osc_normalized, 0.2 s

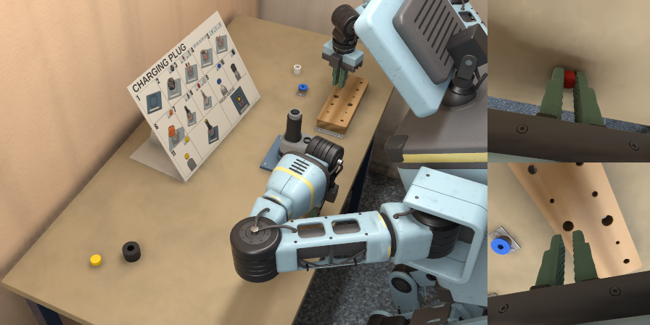R 479 -296 88, -1 -1 -100, -98 19 1, 11. L 339 145 17, 0 0 -100, 12 -99 0, 13. Base. Camera 42 989 1091, 36 -60 -71, -86 -52 0

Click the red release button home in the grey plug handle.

[0.000, 0.000, 0.000, 0.000, 0.000, 0.000, 0.80, 0.006, -0.011, 0.034, 0.000, 0.000, 0.000, 0.99, 0.000, 0.000, 0.000]
